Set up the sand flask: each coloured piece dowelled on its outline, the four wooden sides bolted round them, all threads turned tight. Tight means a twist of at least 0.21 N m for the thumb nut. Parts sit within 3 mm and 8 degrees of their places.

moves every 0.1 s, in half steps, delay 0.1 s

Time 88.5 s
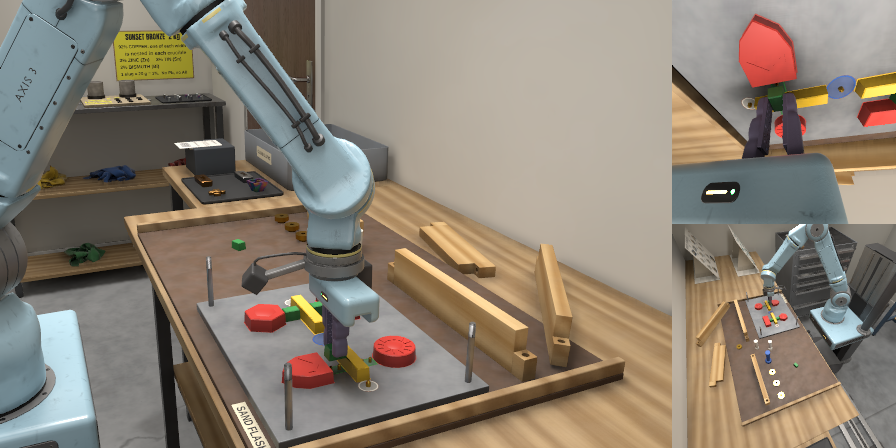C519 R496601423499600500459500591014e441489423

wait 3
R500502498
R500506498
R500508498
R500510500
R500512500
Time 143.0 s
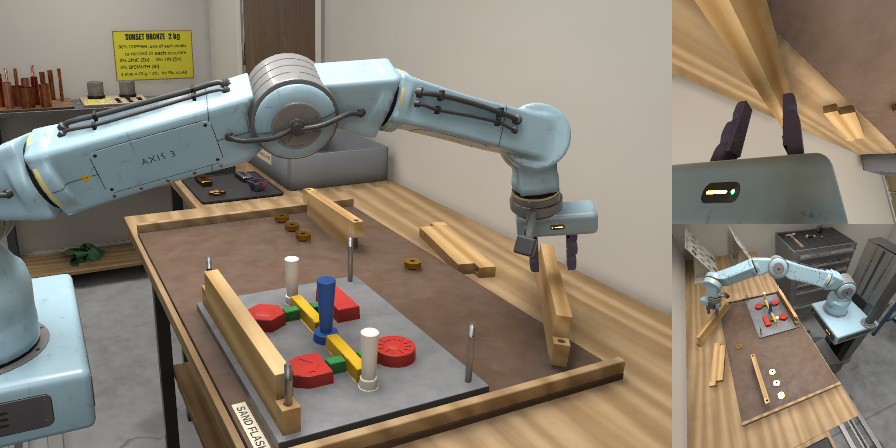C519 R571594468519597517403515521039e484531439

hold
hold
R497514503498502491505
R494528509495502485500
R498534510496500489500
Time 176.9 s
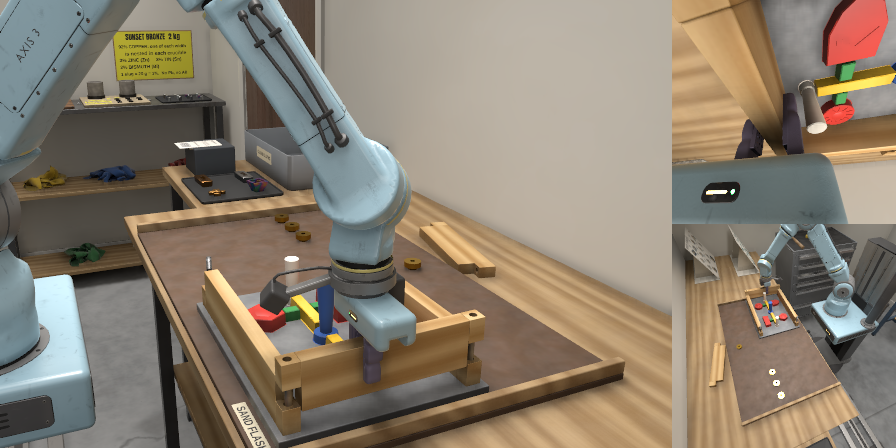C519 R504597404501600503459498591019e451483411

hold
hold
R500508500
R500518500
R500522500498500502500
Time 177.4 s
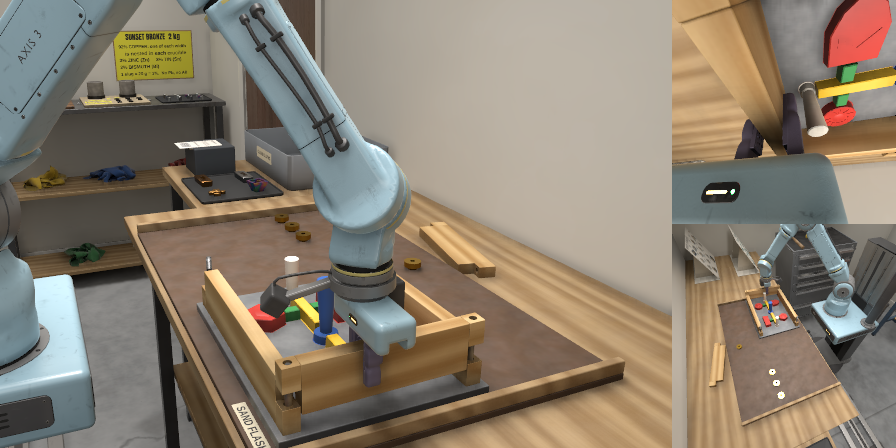C519 R504598404501600503459498591019e452484411

R500520500496500501500
R500516502
R500508500
R498502500
R500502500
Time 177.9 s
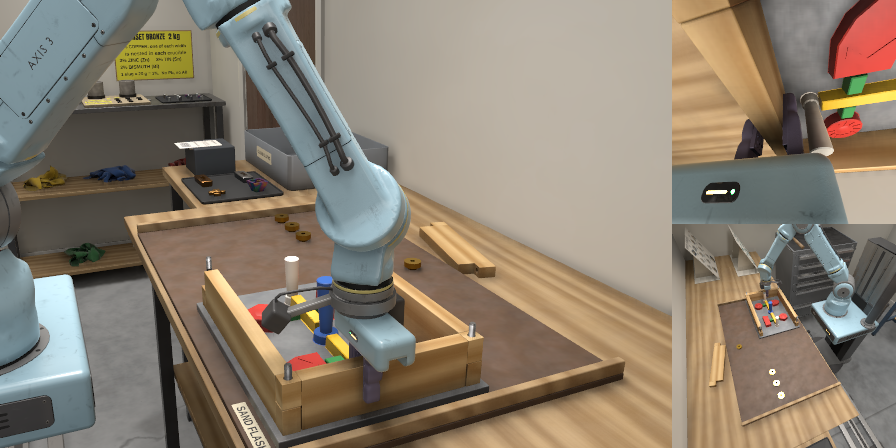C519 R504603404500600501459499591019e455486412

hold
hold
R500504500500500500510
R500504500500500500507
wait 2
R500498502
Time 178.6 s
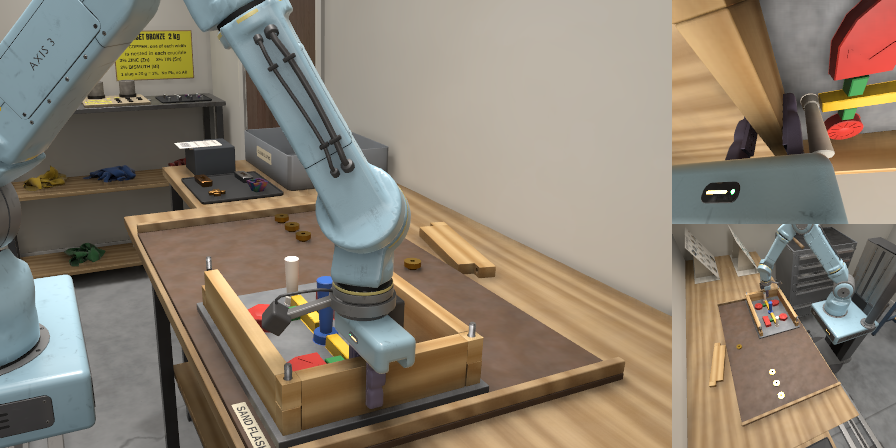C519 R504603404500600500459500591026e455486412

R499494504
R497482505
R497466503
R500444500
R500426498
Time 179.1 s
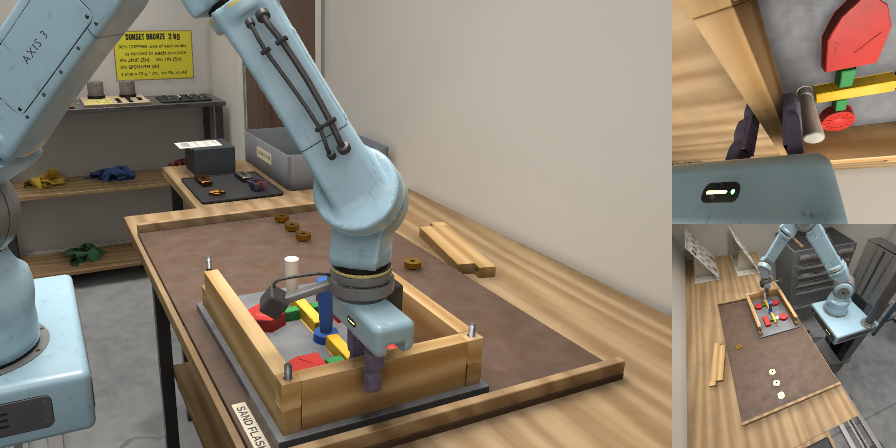C519 R503598405500600501459499591026e452484413

R500422500
R500430500
R500452500
R500478500
hold
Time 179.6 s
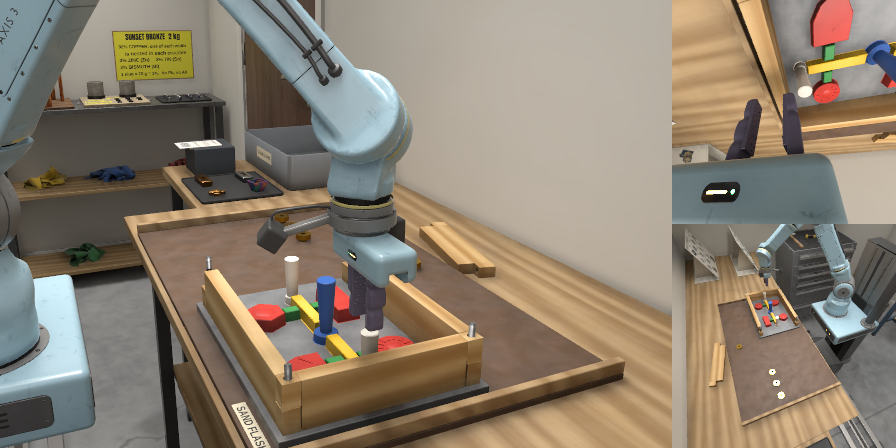C519 R503581404500600500459500591026e442476415

hold
hold
B500504500
B500515500
B500530500
B500543500
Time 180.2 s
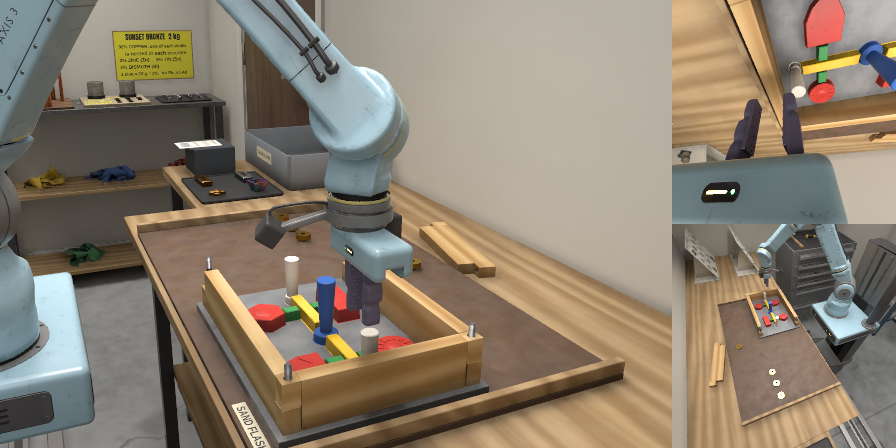C519 R502581408500600501459499591026e441476417

B500551500
B500553500
B500548501
B500538501
B500524500
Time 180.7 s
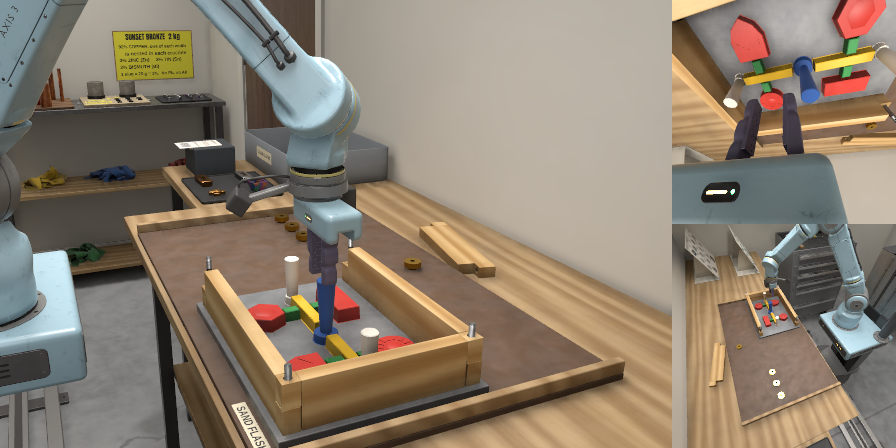C519 R491580433500600500459500591026e430476441

hold
R500502498502500500500
hold
R500500500
hold
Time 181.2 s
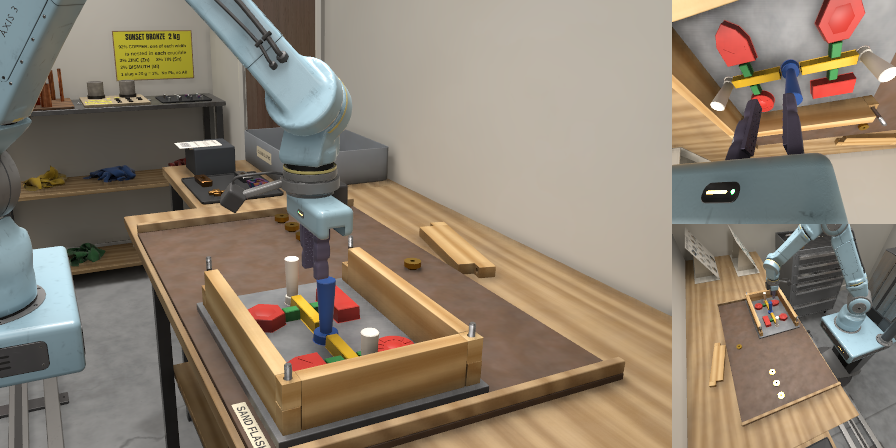C519 R489581436500600501459499591026e428476446

hold
R510504521500494500540
R523508544500488498540
R537512567500482498540
R544512581500474498532
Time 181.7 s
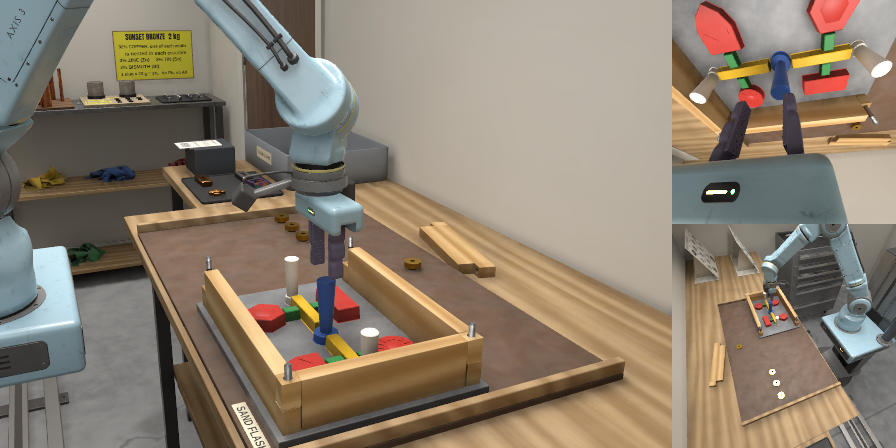C519 R493582443501600501453499588046e430477448

R553516599499464496500
R558518604499460496500
R560518611499454496500
R559518609499454496500
R559516609499452494500
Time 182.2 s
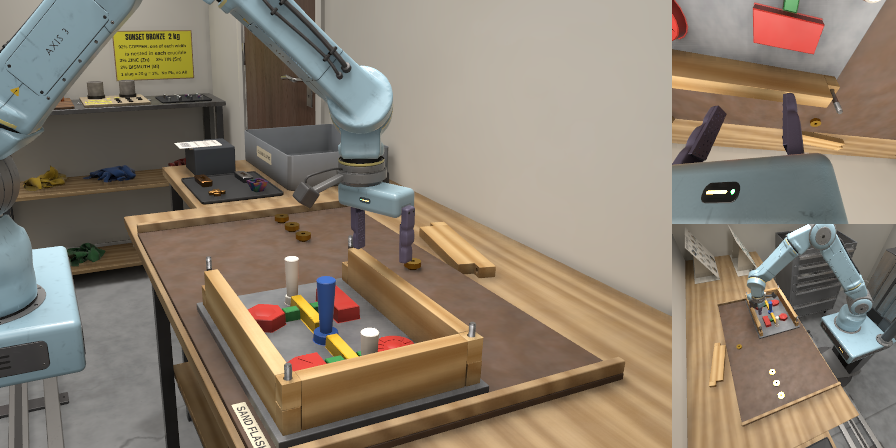C519 R508586470503600501424502565072e441485458

R560518611499450494500
R561518609497448493500
R561518609497448493500
R560518611497450493500
R561518609497454495500
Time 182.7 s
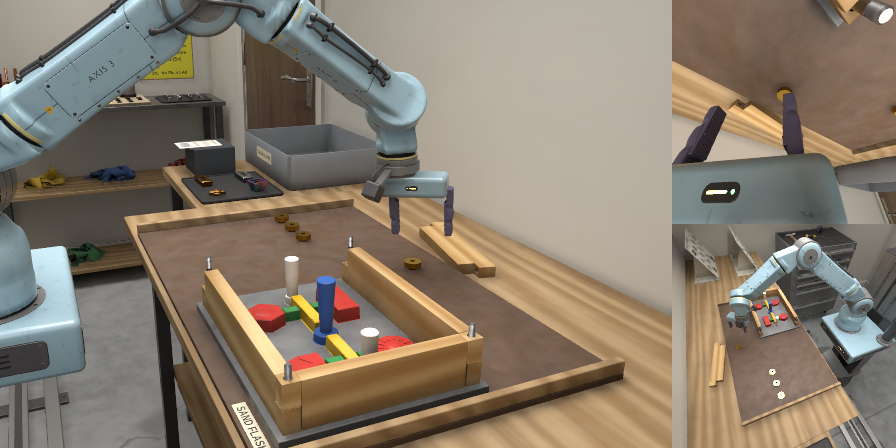C519 R525591501507600502403507522072e453499471

R556518602497460495500
R553518597497464495500
R546520583499470496500
R539524566499478496500
R533530554498482498500
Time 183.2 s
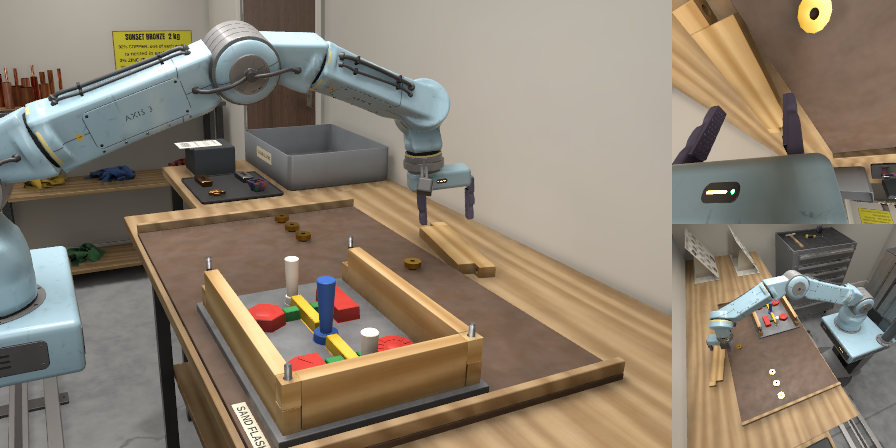C519 R539597527510599502401510487072e463523488

R521534535498488498500
R511530517
R505516505
R503508503
hold
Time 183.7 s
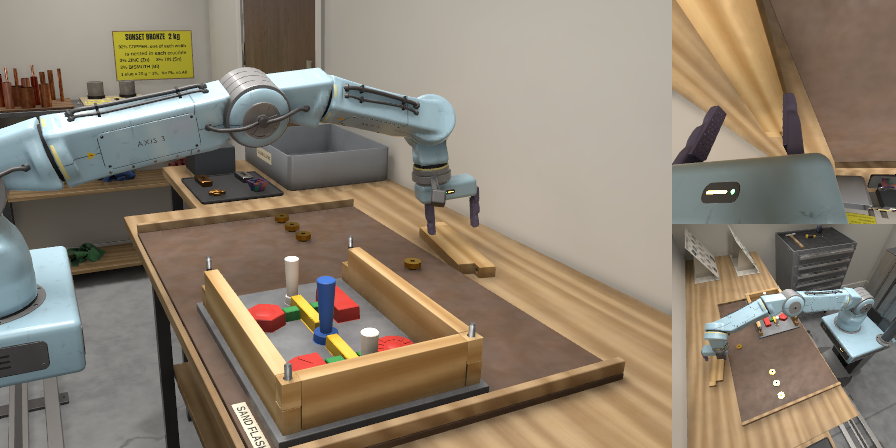C519 R543604533511599502403512480072e465540496

hold
hold
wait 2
R500516500500498500500
R500532500
R502540500
